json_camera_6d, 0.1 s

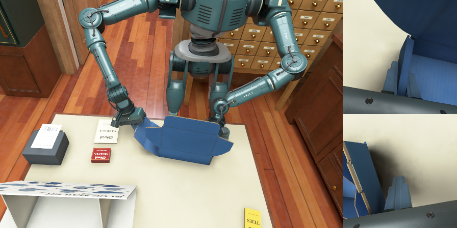R -133 83 961, 33 76 56, -92 13 36, 0. L 160 168 931, -15 96 25, -99 -17 4, 9. Base. Camera 809, 8 -67 -74
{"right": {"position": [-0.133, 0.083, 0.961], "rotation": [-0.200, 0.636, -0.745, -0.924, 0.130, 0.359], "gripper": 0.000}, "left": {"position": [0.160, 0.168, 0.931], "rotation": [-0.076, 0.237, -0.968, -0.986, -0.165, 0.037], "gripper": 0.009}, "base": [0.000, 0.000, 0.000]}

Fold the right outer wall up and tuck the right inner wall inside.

{"right": {"position": [-0.132, 0.084, 0.961], "rotation": [-0.200, 0.636, -0.745, -0.924, 0.130, 0.359], "gripper": 0.000}, "left": {"position": [0.162, 0.173, 0.936], "rotation": [-0.076, 0.212, -0.974, -0.985, -0.167, 0.040], "gripper": 0.000}, "base": [0.000, 0.000, 0.000]}
